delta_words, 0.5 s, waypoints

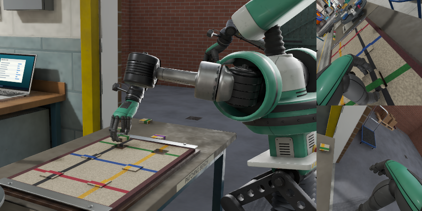R 252 172 1720, -1 100 2, -50 -2 86, 96, tips 15 -12 123, 21 106 124, 4 106 125, -13 107 122, -28 104 102. L -134 388 1319, -1 100 -1, 49 2 87, 47, tips 15 -13 125, 24 -75 126, 7 -75 126, -9 -40 65, -21 -39 58. Base. Camera 1248, 0 20 98, 100 -2 0

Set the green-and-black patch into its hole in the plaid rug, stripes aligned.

R right 0 L left 2 down 5 near 5 ccw 2 close 2t500498500i500500500m500502499r500500500l500500500 B500500500
